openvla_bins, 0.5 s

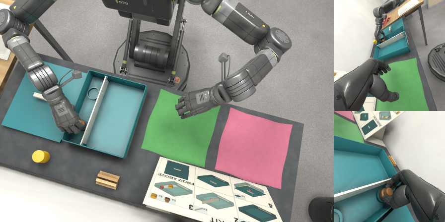R -339 45 949, 5 37 93, 41 84 -35, 18, tips 15 29 124, 21 61 126, 4 63 125, -12 57 122, -28 59 110. L 93 -21 865, 0 26 97, 99 -12 3, 70, tips 15 -4 125, 21 -89 126, 4 -89 125, -13 -90 121, -27 -92 108. Base. Camera 982, 0 -25 -97

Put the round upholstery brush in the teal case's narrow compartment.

128 128 129 128 128 128 9 128 128 128 128 128 128 128 128 128 128 128 128 128 128 128 128 128 128 128 128 128 186 128 128 128 128 128 128 128 128 128 128 128 128 128 128 128 128 128 128
